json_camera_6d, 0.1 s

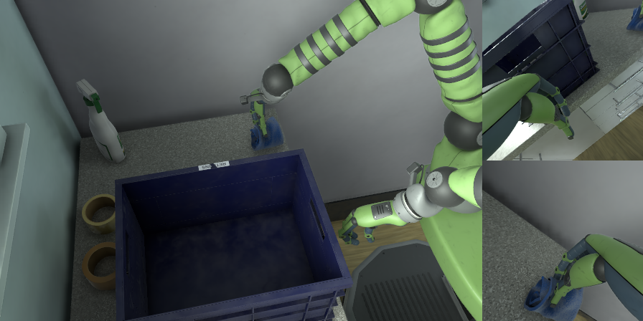R 61 -102 1249, 6 71 70, -27 -66 70, 16, tips 14 12 147, 24 42 144, 6 44 144. L 285 180 982, 3 62 79, 100 -3 -1, 21, tips 15 -23 147, 23 -59 144, 6 -59 143. Camera 1885, -3 -62 -79
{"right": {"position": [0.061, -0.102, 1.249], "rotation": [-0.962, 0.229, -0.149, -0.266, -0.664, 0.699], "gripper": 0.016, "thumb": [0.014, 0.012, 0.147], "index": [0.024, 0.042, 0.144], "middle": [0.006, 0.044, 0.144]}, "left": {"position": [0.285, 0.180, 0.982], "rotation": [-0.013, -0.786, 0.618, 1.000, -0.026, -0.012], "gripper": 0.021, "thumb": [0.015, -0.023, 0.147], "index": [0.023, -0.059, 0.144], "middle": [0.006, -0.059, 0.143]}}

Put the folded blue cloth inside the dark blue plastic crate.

{"right": {"position": [0.055, -0.115, 1.209], "rotation": [-0.949, 0.262, -0.175, -0.310, -0.677, 0.667], "gripper": 0.002, "thumb": [0.015, 0.024, 0.148], "index": [0.021, 0.035, 0.140], "middle": [0.006, 0.040, 0.142]}, "left": {"position": [0.285, 0.180, 0.983], "rotation": [-0.013, -0.786, 0.618, 1.000, -0.026, -0.012], "gripper": 0.021, "thumb": [0.015, -0.023, 0.147], "index": [0.023, -0.059, 0.144], "middle": [0.006, -0.059, 0.143]}}
